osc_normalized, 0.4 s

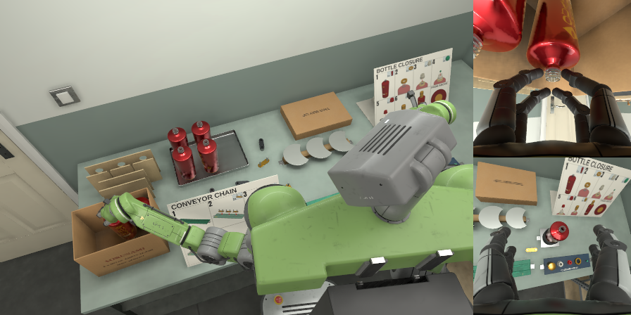R 553 -374 360, 64 -14 -75, 13 -95 29, 126, tips 18 -74 147, 18 74 147, -18 74 147, -18 -74 147. L 382 767 213, 40 55 -74, -81 58 -1, 27, tips 18 21 145, 18 -21 146, -18 -10 146, -18 8 146. Base. Camera -209 272 1297, 58 -1 -82, -9 -99 -6

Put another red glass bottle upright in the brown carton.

[0.000, 0.000, 0.000, 0.000, 0.000, 0.000, -1.00, 0.000, 0.000, 0.000, 0.000, 0.000, 0.000, 0.000, 0.000, 0.000, 0.000, 0.000, 0.000, 0.000, 0.000, 0.000, 0.000, 0.000, 0.000, 0.46, 0.000, 0.008, 0.007, 0.000, 0.003, 0.007, 0.000, -0.053, 0.006, 0.000, 0.072, 0.002, 0.000, 0.000, 0.000]
